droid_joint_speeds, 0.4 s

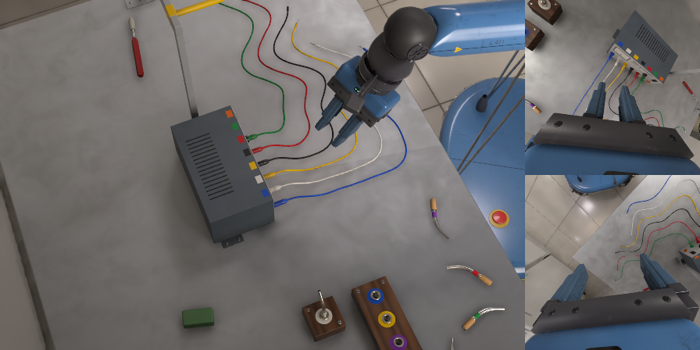R joints -29 28 87 0 -115 29, 522 33 285, 0 0 -100, 0 100 0, 94. L joints 24 -6 107 -4 -71 -145, 464 402 172, 42 26 -87, 80 -55 23, 27. Torso joints 845. Base. Camera 383 1136 1360, 13 -47 -88, -98 -20 -4

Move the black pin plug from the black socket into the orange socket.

[-0.01, 0.00, -0.01, 0.00, 0.00, 0.01, 0.00, -0.20, 0.43, -0.74, -0.08, 0.10, -0.40, 0.81, 0.000, 0.000, 0.000, 0.000]
